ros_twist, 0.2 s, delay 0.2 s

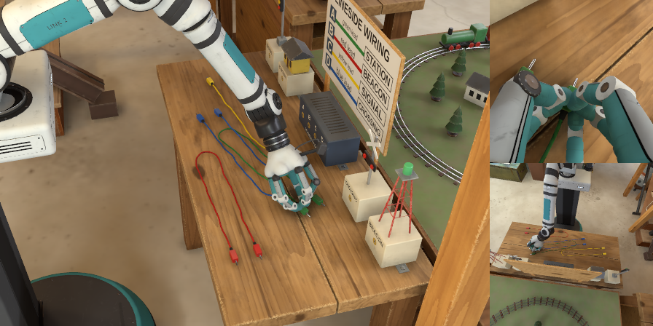R 683 -207 22, 21 -58 -79, -98 -9 -20, 7, tips 0 -11 139, 5 -2 136, 6 8 139, -3 13 140, -12 -10 141. Base. Camera 293 -1123 997, 20 73 -65, 96 -27 0

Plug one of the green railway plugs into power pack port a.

twist: {linear: {x: -0.001, y: 0.000, z: 0.015}, angular: {x: 0.00, y: 0.00, z: 0.00}}
gripper: {position: 0.000}
thumb: {thumb_x: 0.000, thumb_y: 0.000, thumb_z: 0.000}
index: {index_x: 0.000, index_y: 0.000, index_z: 0.000}
middle: {middle_x: 0.000, middle_y: 0.000, middle_z: 0.000}
ring: {ring_x: 0.000, ring_y: 0.000, ring_z: 0.000}
little: {little_x: 0.000, little_y: 0.000, little_z: 0.000}
cmd_vel: {linear: {x: 0.000, y: 0.000}, angular: {z: 0.00}}
